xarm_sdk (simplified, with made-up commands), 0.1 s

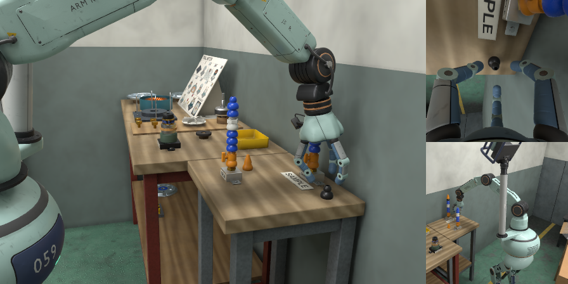R 577 303 857, 22 0 -98, 98 -1 22, 56, tips 0 -36 147, 31 18 146, -32 18 146. Base. Camera 383 -503 1162, -9 96 -28, 100 9 1
arm.set_servo_cartesian([577.0, 303.1, 857.4, 167.3, 0.1, 89.6])
arm.set_gripper_position(336)
arm.move_thumb(0.0, -35.8, 146.6)
arm.move_index(31.1, 17.6, 146.4)
arm.move_middle(-31.9, 18.2, 146.2)
base.move(0.0, 0.0, 0.0)

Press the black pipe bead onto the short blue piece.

arm.set_servo_cartesian([576.9, 303.1, 857.4, 167.4, 0.2, 90.0])
arm.set_gripper_position(338)
arm.move_thumb(0.0, -35.9, 146.6)
arm.move_index(32.0, 17.0, 146.1)
arm.move_middle(-31.7, 18.2, 146.3)
